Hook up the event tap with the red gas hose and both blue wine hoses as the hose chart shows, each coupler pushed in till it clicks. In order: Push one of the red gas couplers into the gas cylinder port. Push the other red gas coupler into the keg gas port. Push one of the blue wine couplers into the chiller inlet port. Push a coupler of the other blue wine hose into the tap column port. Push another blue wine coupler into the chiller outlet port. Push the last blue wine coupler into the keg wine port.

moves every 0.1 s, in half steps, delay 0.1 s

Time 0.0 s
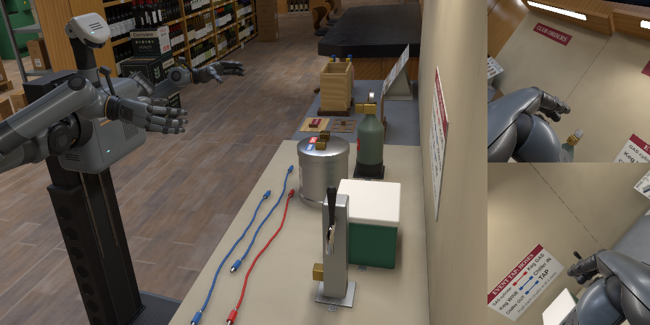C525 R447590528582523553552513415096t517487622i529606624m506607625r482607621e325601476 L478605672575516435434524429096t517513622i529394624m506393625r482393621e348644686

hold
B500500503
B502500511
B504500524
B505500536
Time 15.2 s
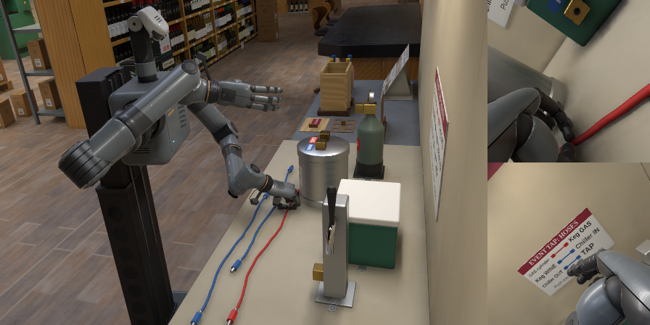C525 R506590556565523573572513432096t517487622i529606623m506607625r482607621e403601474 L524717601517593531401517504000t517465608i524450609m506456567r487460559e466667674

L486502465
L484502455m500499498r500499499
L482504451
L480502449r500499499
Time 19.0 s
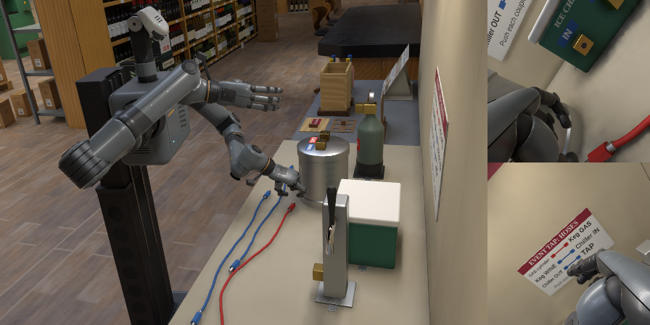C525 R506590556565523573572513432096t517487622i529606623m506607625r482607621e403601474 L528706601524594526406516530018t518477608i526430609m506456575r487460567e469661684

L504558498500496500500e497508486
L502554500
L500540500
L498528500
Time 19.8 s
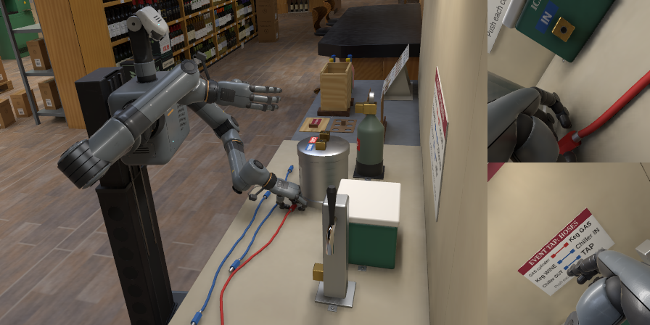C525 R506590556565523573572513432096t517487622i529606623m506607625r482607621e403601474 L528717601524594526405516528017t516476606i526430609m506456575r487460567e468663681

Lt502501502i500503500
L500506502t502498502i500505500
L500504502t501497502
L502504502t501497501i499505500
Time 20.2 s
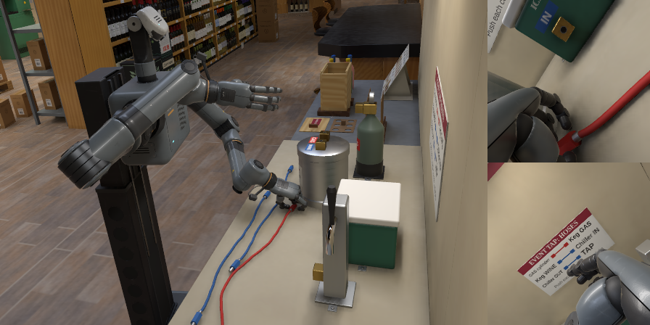C525 R506590556565523573572513432096t517487622i529606623m506607625r482607621e403601474 L528717601523594526405516528014t516475607i526434609m506456575r487460567e468663681

Lt501497501i499505500
L502502502t501497501i499505500
Li499505500
Lt501497501i499505500
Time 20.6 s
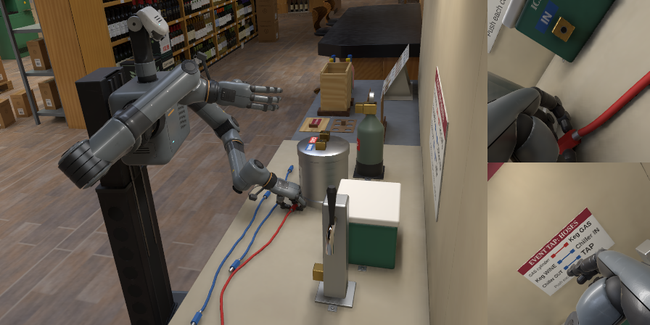C525 R506590556565523573572513432096t517487622i529606623m506607625r482607621e403601474 L528717601524594526405516528008t516472607i525440609m506456575r487460567e468663681

Lt501501500i500501500
Lt502493498i500507496m500500498r500500498
Lt503486494i499513491m500500497r500500497
Lt504480491i499518488
Lm500500497r500500497
Li499517490m500500497r500500497
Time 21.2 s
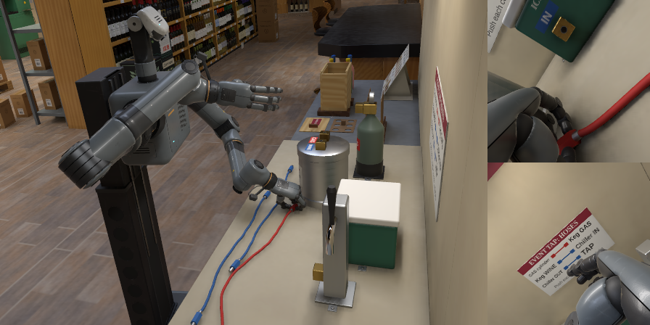C525 R506590556565523573572513432096t517487622i529606623m506607625r482607621e403601474 L529717601524594526405516528004t516470606i525441608m506456572r487460564e468664681

Lt503487495i499514493m500500497r500500497
Lt503489496i499513493m500500497r500500497
L500502502t504487495i499515491m500500497r500500497
Lt504486494i499516490m500503502
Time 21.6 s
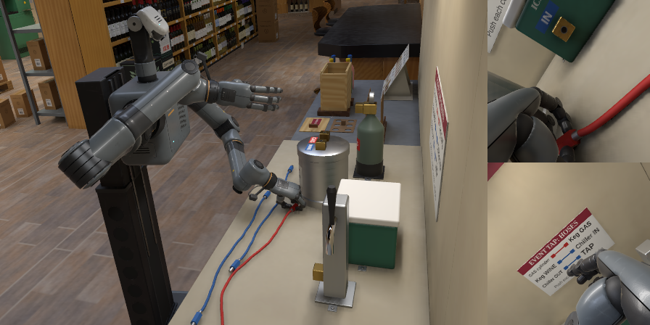C525 R506590556565523573572513432096t517487622i529606623m506607625r482607621e403601474 L529717601524594526405516528004t515469606i525441609m506456569r487460561e468663681

Lm500501506
hold
Lm500500506
Lm500501504
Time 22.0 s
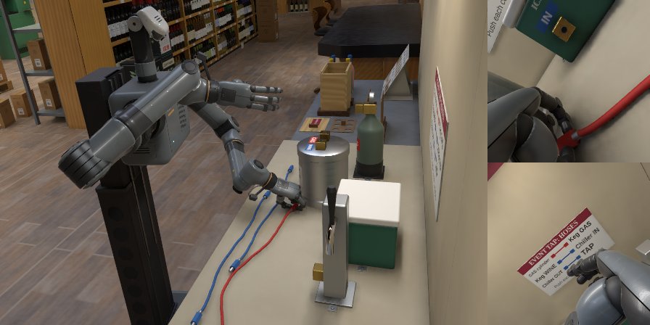C525 R506590556565523573572513432096t517487622i529606623m506607625r482607621e403601474 L529717601524594526405516528003t515469606i525441609m506458573r487460559e468663681

Lm500502504
Lm500502504
hold
hold
hold
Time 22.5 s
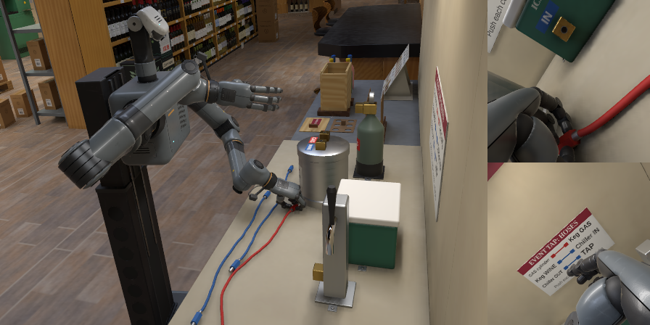C525 R506590556565523573572513432096t517487622i529606623m506607625r482607621e403601474 L529717601524594526405516528002t515469606i525441609m506460580r487460559e468663681

Lm500502504
hold
Lm500502504
Lm500501504
Lm500501504
Lm500500505
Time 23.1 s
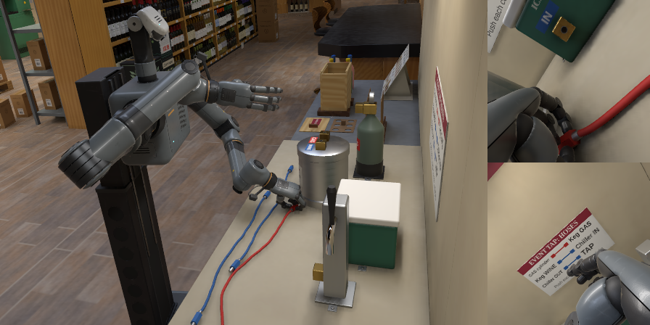C525 R506590556565523573572513432096t517487622i529606623m506607625r482607621e403601474 L529717601524594526405516528001t515469606i525441609m506462584r487460559e468663681

hold
hold
Lm500499506
Lm500498507
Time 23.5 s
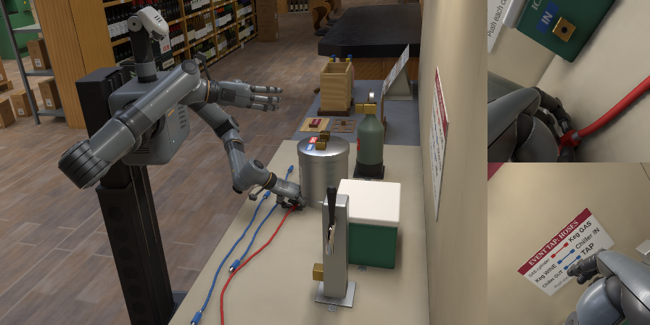C525 R506590556565523573572513432096t517487622i529606623m506607625r482607621e403601474 L528717601524594526405516528000t515469606i525441609m506464586r487460559e468663681

Lm500497507
Lm500495509
L500502502m500495509
L498486494m500494509
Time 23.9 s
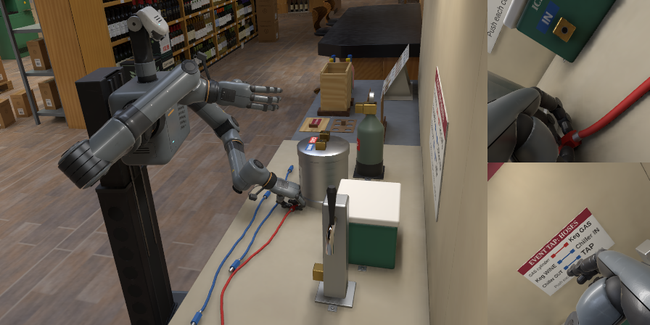C525 R506590556565523573572513432096t517487622i529606623m506607625r482607621e403601474 L528717601524594526405516528000t515469607i525441609m506464590r487460559e468663681

L493462484
L489430470504508500500
L486410463510516502500e533486480
L488400462514520505500e543478478
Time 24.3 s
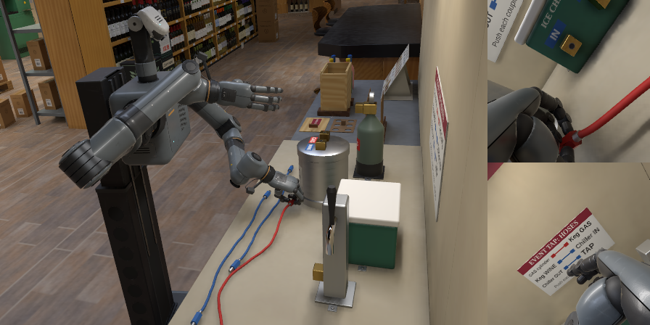C525 R506590556565523573572513432096t517487622i529606623m506607625r482607621e403601474 L526703596525593528407515534001t515469607i525441610m506460594r487460559e471662679

L494396466516524507500e545472478
L503394476514528507500e545466486
L507394488514530507500
L516392503514532507500
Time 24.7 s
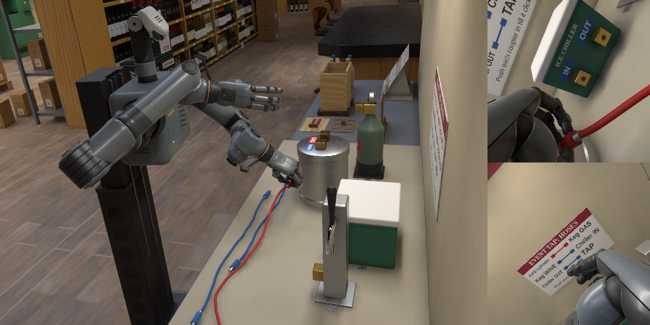C525 R507590556565523573572513432096t517487622i529606623m506607625r482607621e403601474 L526683591526591533414506551002t515469607i525441610m506460595r487460559e479657676

L525396515512534509500
L533402526511534512500
L540406538508534510500
L544414550504534510500
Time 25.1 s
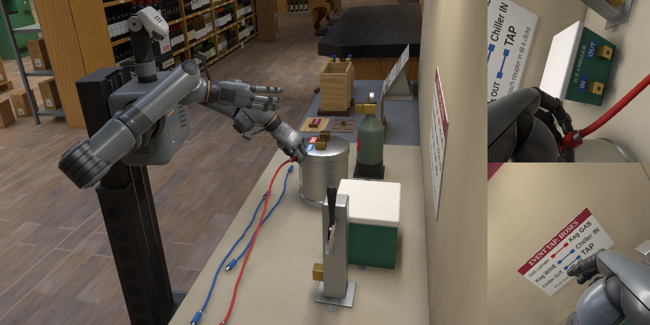C525 R506590556565523573572513432096t517487622i529606623m506607625r482607621e403601474 L532661595529590534431495572002t516469607i525441610m506460595r487460559e487647679

L549420558502536510500
L553428564502536510500
L555434570500534508500
L557442573496532508500
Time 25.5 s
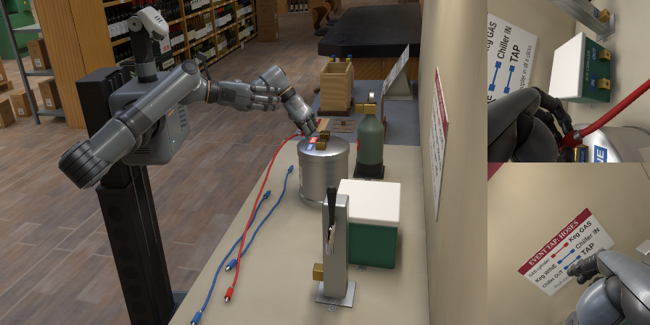C525 R506590556565523573572513432096t517487622i529606623m506607625r482607621e403601474 L545642610532591527456489589002t516469607i525441610m506459596r487460559e488635692

L558450577494532506500
L560454581492532504500
L560460585492530504500
L560466585490528504500
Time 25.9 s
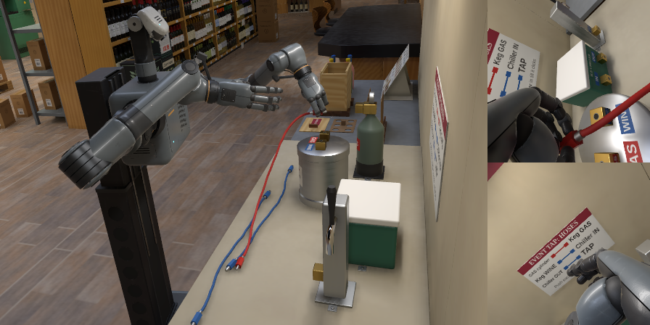C525 R506590556565523573572513432096t517487622i529606623m506607625r482607621e403601474 L558632627533593514479493597002t516469607i525441610m506459596r487460559e485629699

L562470585490528502500
L562478587490526500500
L560486587490522498500
L554494580492516498500
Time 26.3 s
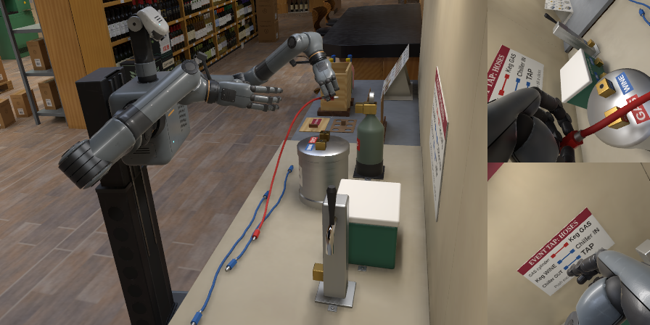C525 R506590556565523573572513432096t517487622i529606623m506607625r482607621e403601474 L570628644534594501497500600002t516469607i525441610m506459596r487460559e486625700

L547502568494512500500
L534508548
L524514533
L511512518
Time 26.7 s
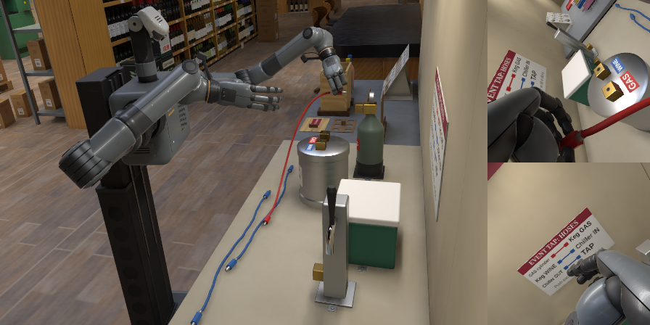C525 R507590556565523573572513432096t517487622i529606623m506607625r482607621e403601474 L579628657534594494504504600002t516469607i525441610m506459596r487460559e489621697

L502504506
hold
hold
hold
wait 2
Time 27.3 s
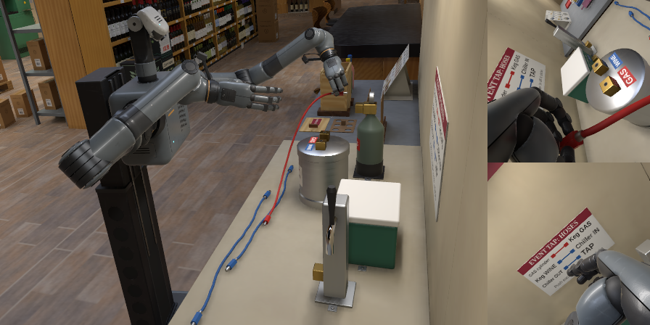C525 R506590556565523573572513432096t517487622i529606623m506607625r482607621e403601474 L580630658534594495504504600002t516469607i525441611m506459596r487460559e489621697

hold
hold
hold
hold
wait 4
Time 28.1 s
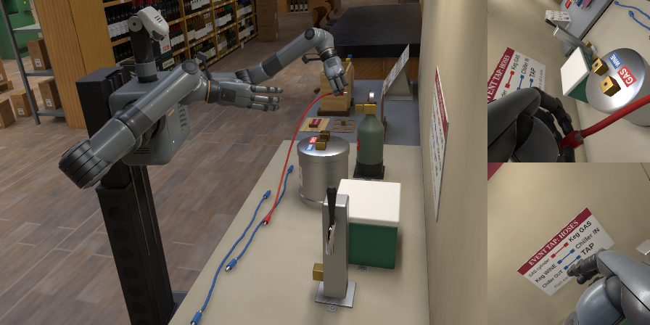C525 R506590556565523573572513432096t517487622i529606623m506607625r482607621e403601474 L580630658534594495504504600002t516469607i525441611m506459596r487460559e489621697

hold
L500498500500502500500
hold
L500500500500500500500
hold
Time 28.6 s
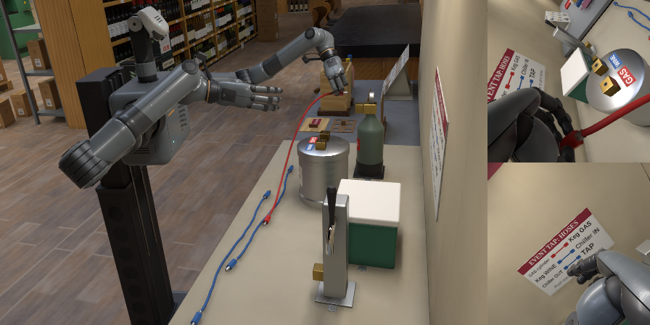C525 R506590556565523573572513432096t517487622i529606623m506607625r482607621e403601474 L580629658534594495505504600002t516469607i525441611m506459596r487460559e489621697

hold
hold
hold
hold
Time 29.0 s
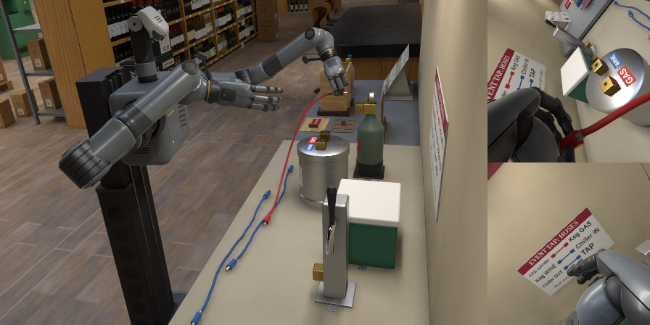C525 R506590556565523573572513432096t517487622i529606623m506607625r482607621e403601474 L580630658534594495505504600002t516469606i525441611m506459596r487460559e489621697

hold
hold
hold
Lm500507499
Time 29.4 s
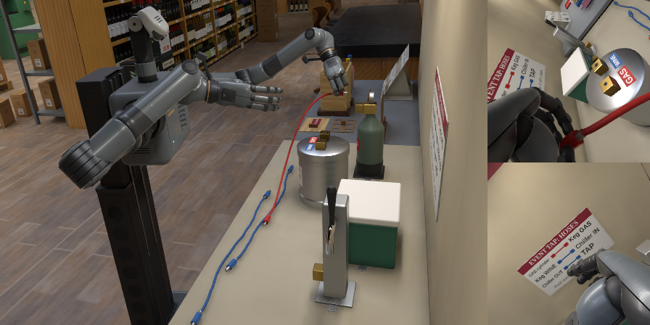C525 R506590556565523573572513432096t517487622i529606623m506607625r482607621e403601474 L580630658534594495505504600002t516468606i525441611m506459596r487460559e489621697

hold
Lm500507499
Lm500506499
Lm500503502
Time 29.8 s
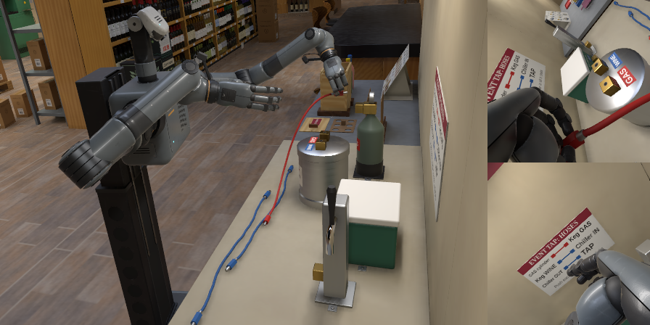C525 R506590556565523573572513432096t517487622i529606623m506607625r482607621e403601474 L580630658534594495505504600000t517469607i525442610m506467593r487460559e489621697

Lm500498506
hold
hold
Lm500492508
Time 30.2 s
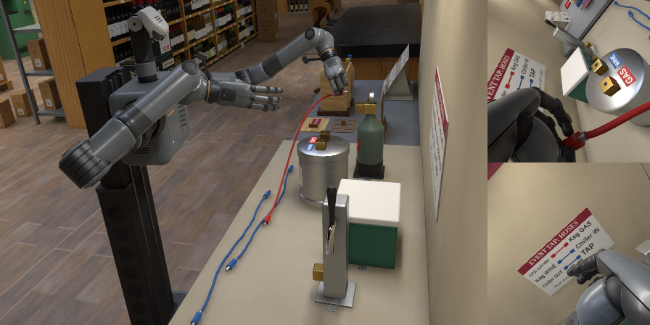C525 R506590556565523573572513432096t517487622i529606623m506607625r482607621e403601474 L580630658534594495505504600000t516469608i525442610m506470594r487460559e489621697

Lm500492510
Lm500492511
Lm500491510
Lm500491510
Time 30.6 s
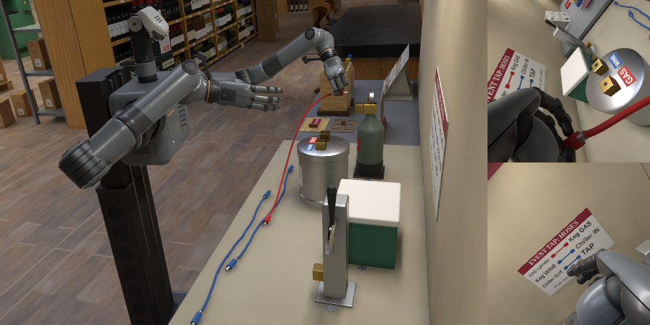C525 R506590556565523573572513432096t517487622i529606623m506607625r482607621e403601474 L580630658534594495505504600000t517469608i525442610m506467596r487460559e489621697

Lm500492508
Lm500500501
Lm500503497
hold
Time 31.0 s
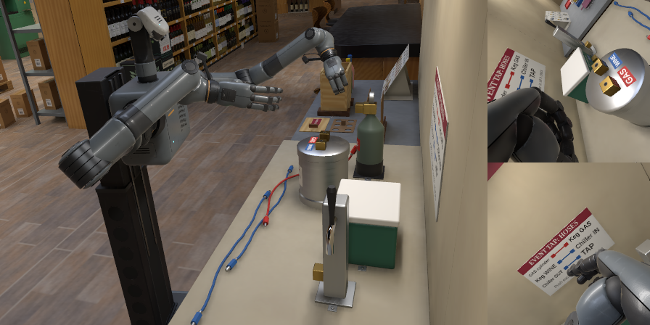C525 R506590556565523573572513432096t517487622i529606623m506607625r482607621e403601474 L580629658534594495505504600000t519462604i524450604m506460605r487460559e489621697

hold
Lm500502498
hold
hold
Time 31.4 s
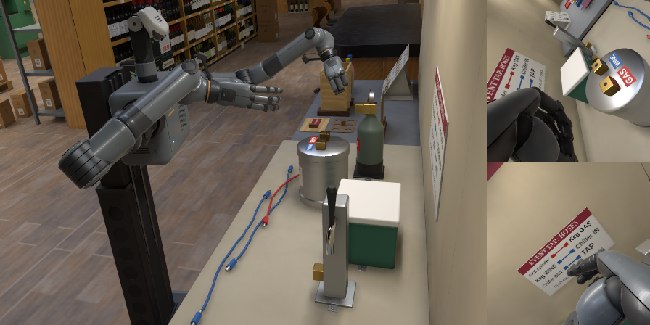C525 R506590556565523573572513432096t517487622i529606623m506607625r482607621e403601474 L580629658534594495505504600000t519462604i524450604m506462603r487460559e489621697

hold
hold
hold
hold
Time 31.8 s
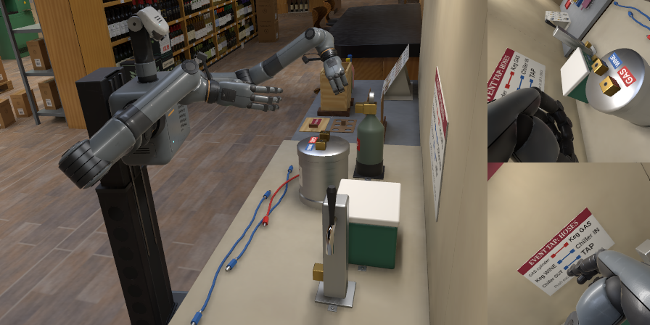C525 R506590556565523573572513432096t517487622i529606623m506607625r482607621e403601474 L580629658534594495505504600000t519462604i524450604m506462603r487460559e489621697

hold
L505518512
L509538526500500498500
L516554537
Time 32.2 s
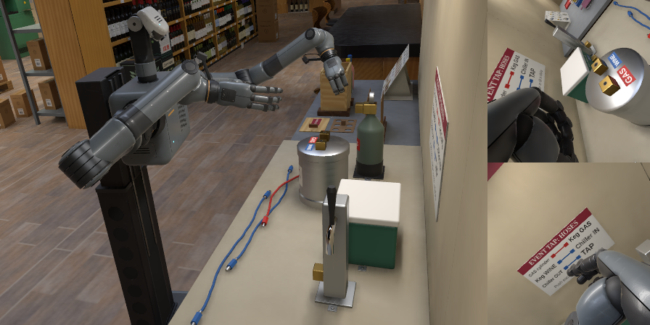C525 R506590556565523573572513432096t517487622i529606623m506607625r482607621e403601474 L580631659534594495505504600000t519462604i524450604m506462603r487460559e489622697

L518564545500500498500
L520560539
L519550531500500498500
L519534519
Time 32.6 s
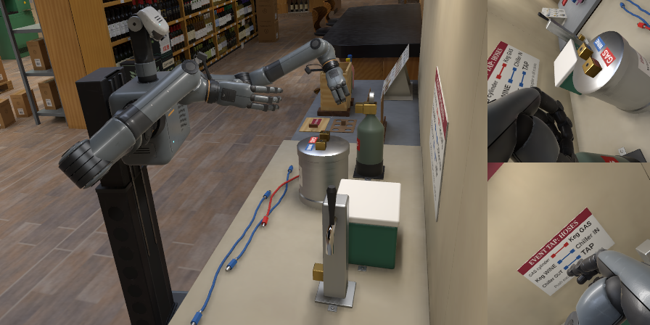C525 R506590556565523573572513432096t517487622i529606623m506607625r482607621e403601474 L584644668535593495505504600000t519462604i524450604m506462603r487460559e488625697

L517524511
L510512506
hold
hold
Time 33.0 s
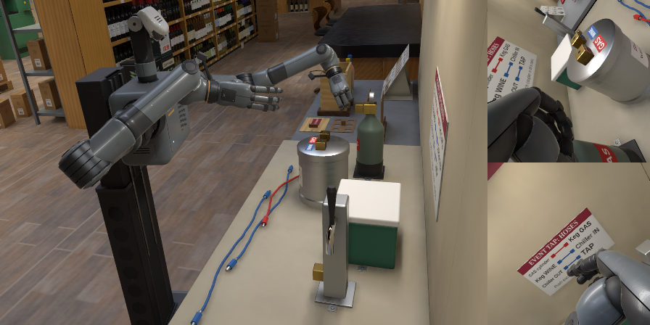C525 R507590556565523573572513432096t517487622i529606623m506607625r482607621e403601474 L588649671536593494505504600000t519462604i524450604m506462603r487460559e490625695

hold
L502500498
L506500498
L508500498
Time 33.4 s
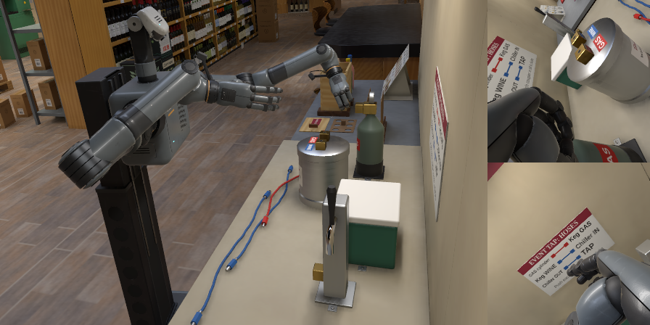C525 R506590556565523573572513432096t517487622i529606623m506607625r482607621e403601474 L588649671536593495505504600000t519462604i524450604m506462603r487460559e490624694

L508500498
L510500496
L510500496
L508500496
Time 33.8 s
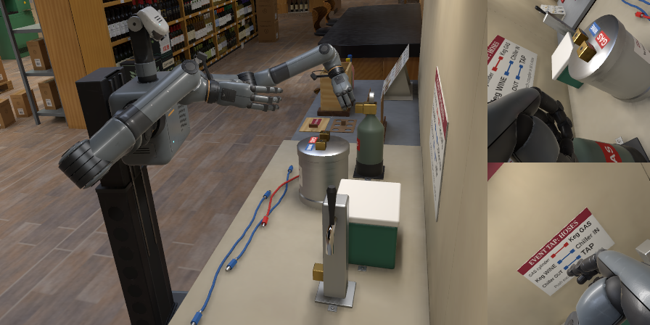C525 R506590556565523573572513432096t517487622i529606623m506607625r482607621e403601474 L590650670536593494505504600000t519462604i524450604m506462603r487460559e492623692

L508498498
L508498498
L506500498
L504500498
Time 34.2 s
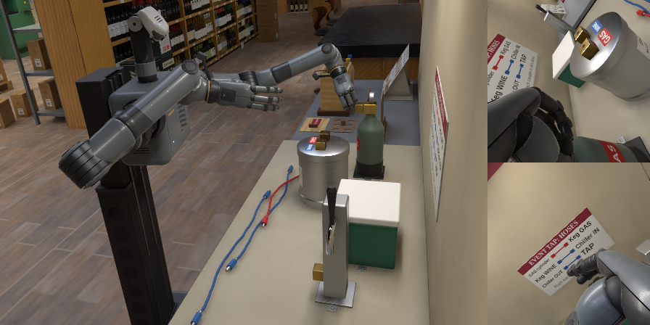C525 R506590556565523573572513432096t517487622i529606623m506607625r482607621e403601474 L592649669536593494505504600000t519462604i524450604m506462603r487460559e494622690

hold
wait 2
L502500500
L504500500
L504500498
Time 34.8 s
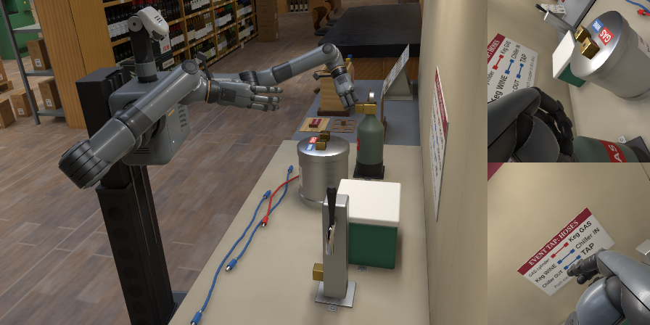C525 R506590556565523573572513432096t517487622i529606623m506607625r482607621e403601474 L592649669536593494505504600000t519462604i524450604m506462603r487460559e494621690

L504500498
hold
hold
Lm500503496
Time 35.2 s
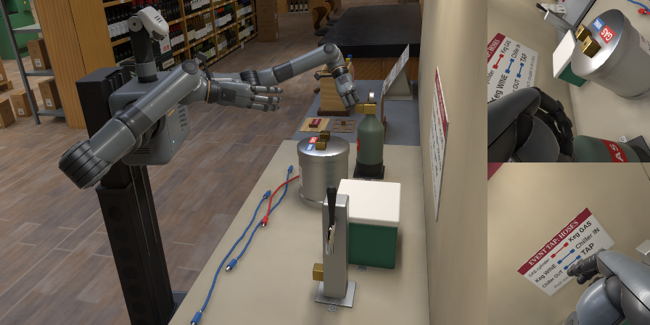C525 R506590556565523573572513432096t517487622i529606623m506607625r482607621e403601474 L593649669536593495505504600000t519462604i524450604m506462603r487460559e495621689

Lm500504495
Lt498501504i500497505m500501484r500500508
Lt498499504i500499505m500494473
hold
L506498498t500496501m500494488
L510498496t500498499i500501499
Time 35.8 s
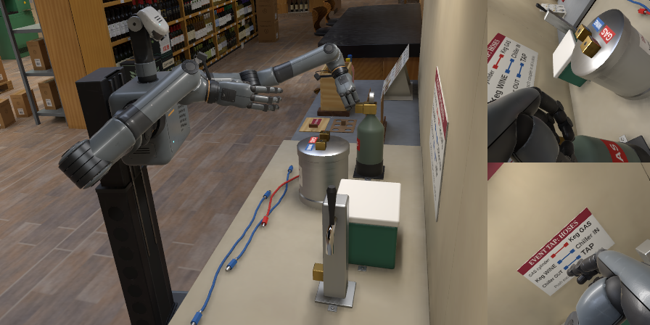C525 R506590556565523573572513432096t517487622i529606623m506607625r482607621e403601474 L593649669536593495505504600000t517462608i524449609m506458578r487460566e495621689

L512498493t501492495i499508495m500500497r500500498
L512500493t502489494i499510493r500500497
L512500495t501495498i499505498m500500497
L510500498t501499500i500501500m500500497r500500497
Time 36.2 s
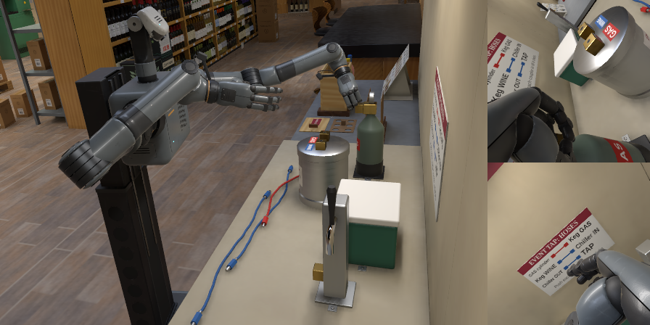C525 R506590556565523573572513432096t517487622i529606623m506607625r482607621e403601474 L596649668536593494505504600000t516459606i524451608m506456573r487460565e498617685

L508500498t501500500m500500497r500500497
L508500498i500501500m500500497r500500497
L506500500i500501499m500500497r500499498
Lt500496498i500503498m500500499
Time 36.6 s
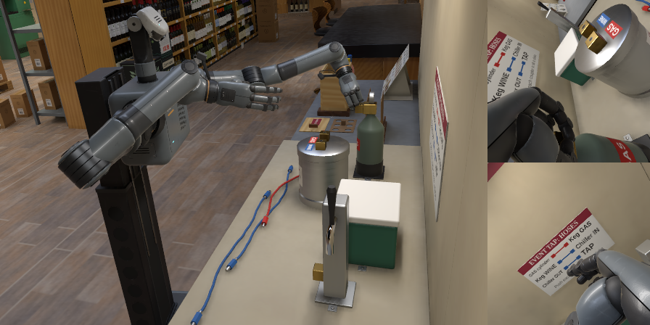C525 R506590556565523573572513432096t517487622i529606623m506607625r482607621e403601474 L597649667536593494505504600000t518461607i524450608m506456569r487460561e499616683

Lt500493496i500506496m500500498r500499498
Lt501488493i499511492r500499498
L506500500t501487492i499512491m500500497r500499497
L510496498t500492495i499507495m500500497
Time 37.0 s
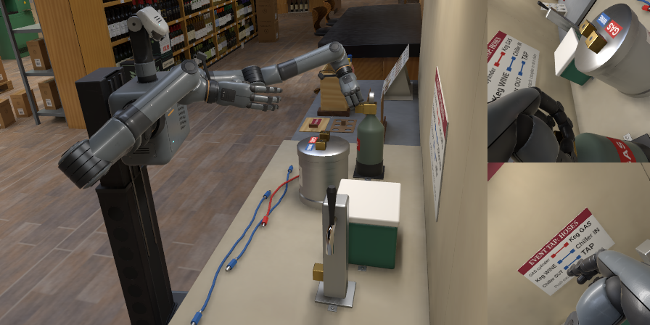C525 R506590556565523573572513432096t517487622i529606623m506607625r482607621e403601474 L597649668536593494505504600000t518460606i524450607m506456567r487458559e499616683

L512492495t499497498i500503498m500500497r500499498
L514492493m500500497r500499498
L514494491t500490493i499509493m500499499
L516496495t501483489i499515488
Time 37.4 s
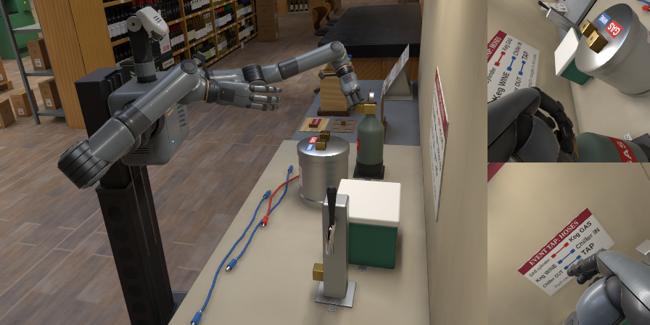C525 R506590556565523573572513432096t517487622i529606623m506607625r482607621e404601474 L597649668536593495505504600000t519460606i524450607m506456564r486457557e500614682

L518496497
L518498493
L518500491t501482490i499516489
hold
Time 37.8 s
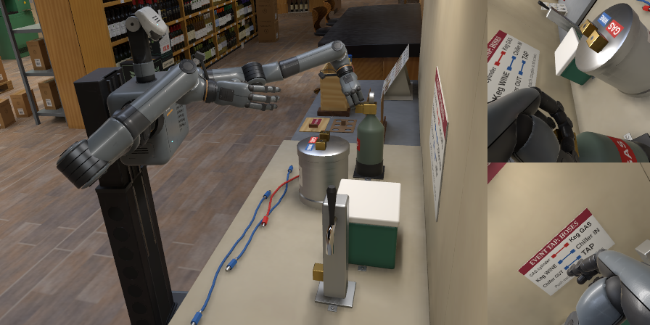C525 R505589556565522573572513432096t517487622i529606623m506607625r482607621e404601474 L598649668536593495505504600000t520460605i524450607m506455564r486457556e501612679

L518500491i499516488
R512504495 Li499517488
Lt501482489
hold
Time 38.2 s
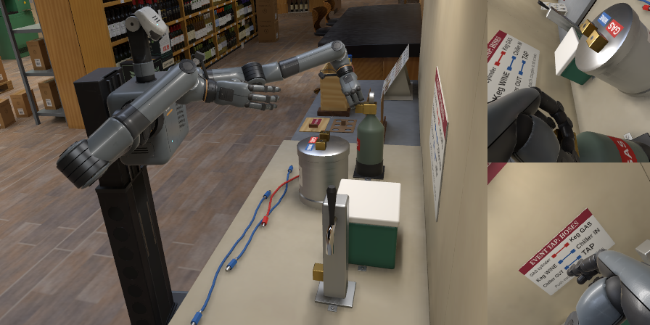C525 R505589556565522573572513432096t517487622i529606623m506607625r482607621e403601474 L598648668536593495505504600000t520460606i524450607m506455564r486457556e501612679

Lt501481489i499518487
L520498489
L522494489
L521494487
hold
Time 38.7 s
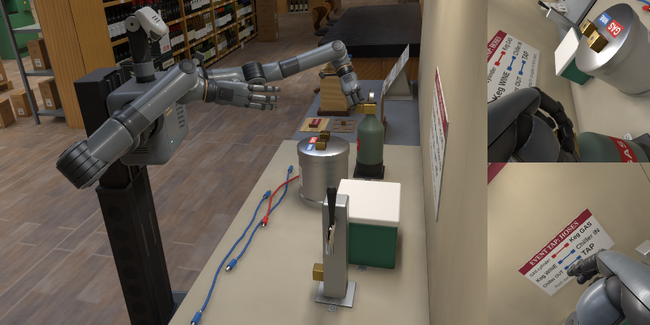C525 R505589556565522573572513432096t517487622i529606623m506607625r482607621e403601474 L598648668535593495505504600000t521460606i524450608m506455564r486457556e501611678

L524494489
L524496491
hold
L524498489
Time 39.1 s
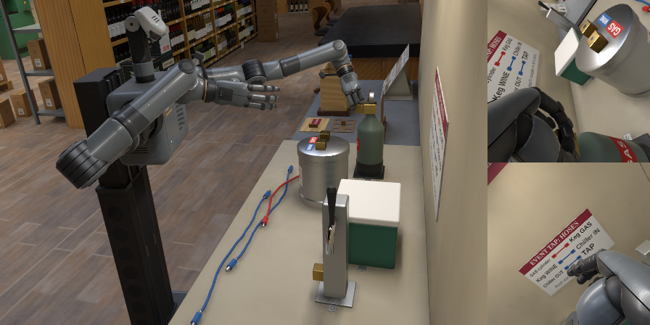C525 R504589556565522573572513432096t517487622i529606623m506607625r482607621e403601474 L598648668535593495505504600000t521460606i524450608m506455564r486457556e502609677

hold
R516506499
hold
hold
L524502489
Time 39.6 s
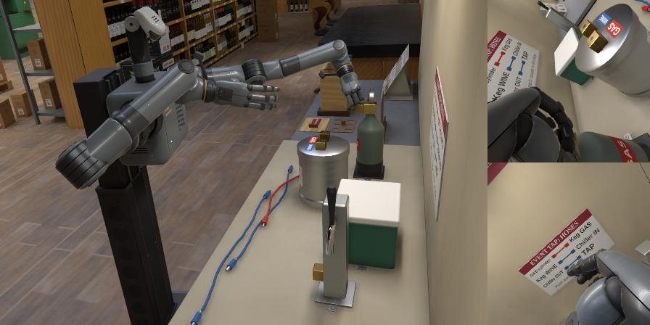C525 R504589556565522573572513432096t517487622i529606623m506607625r482607621e404601474 L598648668535593495505504600000t521460606i524450608m506455564r486457556e502609677

L522506489
L524506491
L524508493
L524508491
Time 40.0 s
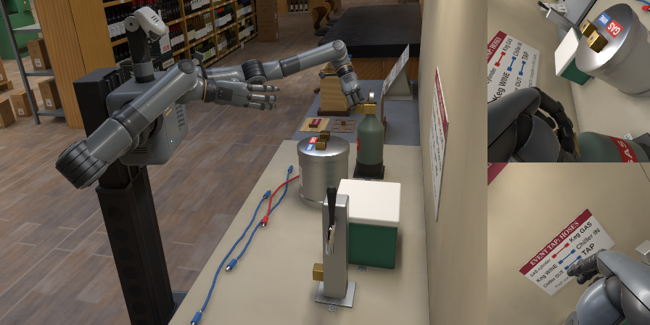C525 R504589556565522573572513432096t517487622i529606623m506607625r482607621e404601474 L598648668536593494505504600000t521460606i524450608m506455564r486457556e502610677

L523508487
L521506487
L522504489
L524502489
